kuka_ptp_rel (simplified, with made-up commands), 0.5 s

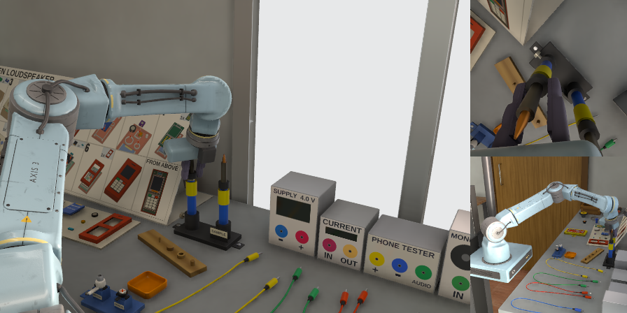R joints -51 67 -79 79 54 99 66, 670 222 148, 18 29 -94, 84 -54 -1, 22. Torso joints 498. Camera -170 -381 568, 80 48 -35, 52 -85 2

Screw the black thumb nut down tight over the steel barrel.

PTP_REL {A1 -8.30, A2 11.81, A3 -17.83, A4 5.43, A5 4.08, A6 -0.83, A7 51.95}
GRIP(12.4)
